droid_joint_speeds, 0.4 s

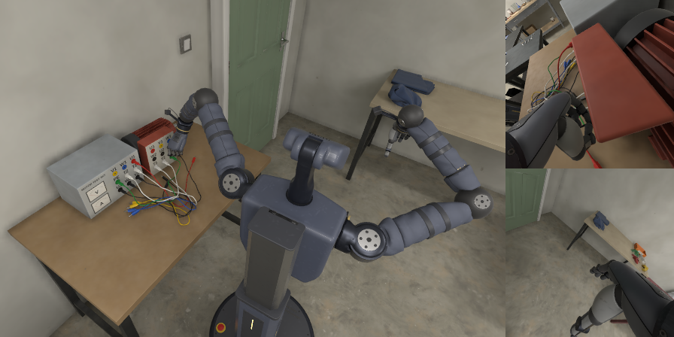R joints 119 47 -78 106 -94 97 -122, 506 -186 397, 0 0 -100, 100 0 0, 96, tips 15 -12 123, 21 106 124, 4 106 125, -13 107 122, -28 104 102. L joints 138 45 140 76 -27 59 -35, 292 706 85, 20 14 -97, 98 3 20, 0, tips 16 -39 106, 19 -53 107, 7 -45 63, -10 -43 56, -22 -41 51. Torso joints 656. Base. Camera -583 -149 1107, 66 32 -68, 49 -87 7

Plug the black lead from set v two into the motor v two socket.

[0.00, 0.00, 0.00, 0.00, 0.00, 0.00, 0.00, 0.00, 0.000, 0.000, 0.000, 0.000, 0.000, 0.000, 0.000, 0.000, 0.000, 0.000, 0.000, 0.000, 0.000, 0.000, 0.000, 0.01, -0.01, -0.01, 0.03, -0.01, -0.02, -0.01, 0.92, -0.007, 0.075, 0.040, -0.015, -0.076, 0.041, 0.000, 0.002, 0.014, 0.000, 0.003, 0.014, 0.003, 0.003, 0.011, 0.000, 0.000, 0.000, 0.002]
